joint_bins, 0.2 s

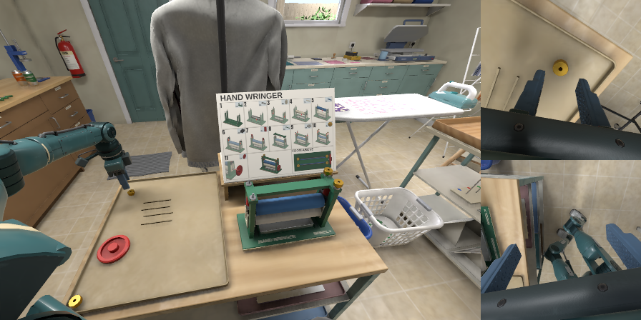R joints 123 71 -94 121 -66 107 -83, 337 -300 347, 0 0 -100, -69 -72 0, 110. L joints 75 69 -91 51 96 -74 -62, 444 621 73, 0 -1 -100, 68 73 0, 41. Torso joints 420. Base. Head 21 36. Camera 111 32 563, 75 29 -59, 36 -93 0

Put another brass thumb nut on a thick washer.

128 128 128 128 128 128 128 255 131 125 115 125 136 135 126 95 128 128 128 128 128 128
